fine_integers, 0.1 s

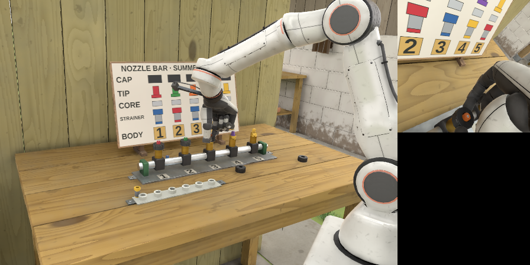R 614 -208 90, 1 -2 -100, 15 -99 2, 16, tips 23 40 155, 25 90 157, 9 64 89, -14 61 80, -31 60 73. Base. Camera 77 825 467, 48 -83 -29, -86 -51 5
61416,-20820,9028,31126,2389,172,1572,2262,4013,15474,2450,9048,15666,905,6382,8922,-1400,6112,7953,-3128,5959,7253,0,0,0

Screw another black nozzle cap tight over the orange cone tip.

61565,-20640,8958,30948,-3858,-97,61,2557,4821,15166,2564,8259,15367,908,6384,8912,-1416,6147,7919,-3076,5956,7256,1,-11,0
